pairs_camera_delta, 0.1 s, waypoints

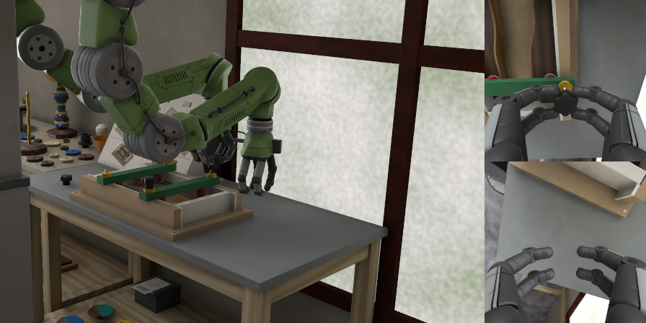R 34 75 1515, -4 97 24, 34 -21 92, 32, tips 18 -24 130, 18 24 130, -18 24 130, -18 -24 130. L -81 8 1726, -4 97 24, 73 -14 67, 15, tips 18 16 129, 18 -15 129, -18 -16 129, -18 16 129. Base. Camera 1333, 4 -97 -24

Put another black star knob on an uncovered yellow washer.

R: position x=+0 y=+0 z=+0 rotation rx=-0.4 ry=+0.3 rz=-0.3 grip=+1 thumb thumb_x=+0 thumb_y=+0 thumb_z=+0 index index_x=+0 index_y=+1 index_z=+0 middle middle_x=+0 middle_y=+0 middle_z=-1 ring ring_x=+0 ring_y=+0 ring_z=+0 | L: position x=-2 y=+3 z=+2 rotation rx=+0.0 ry=-0.3 rz=-0.1 grip=-15 thumb thumb_x=+0 thumb_y=-2 thumb_z=-1 index index_x=+0 index_y=+4 index_z=-1 middle middle_x=+0 middle_y=+5 middle_z=-2 ring ring_x=+0 ring_y=-7 ring_z=-3 | base forward=+0 left=+0 turn_left=+0.0
